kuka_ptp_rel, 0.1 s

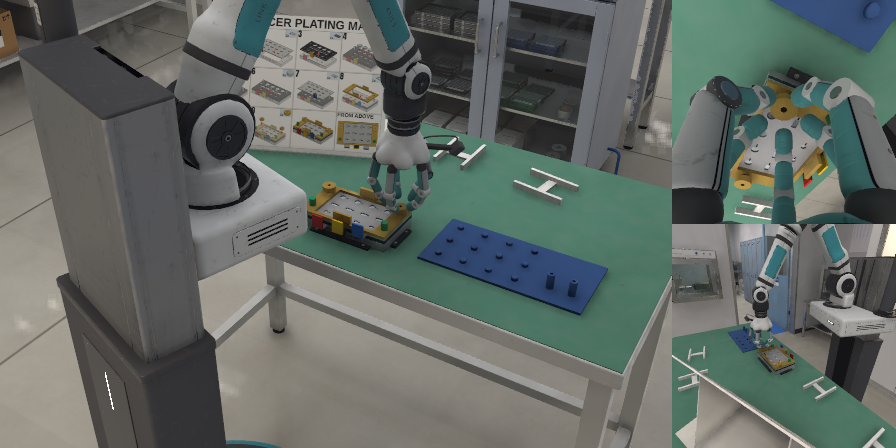R joints 0 25 128 1 27 -169, 461 1 70, 0 1 -100, -98 20 0, 33, tips 0 -25 147, 23 -8 146, 14 20 147, -15 20 147, -24 -7 147. Torso joints 715. Base. Camera -474 -977 919, 52 65 -56, 78 -63 -1

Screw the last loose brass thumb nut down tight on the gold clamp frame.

PTP_REL {A1 -0.04, A2 0.23, A3 0.10, A4 0.01, A5 -0.33, A6 0.03}
GRIP(32.5)
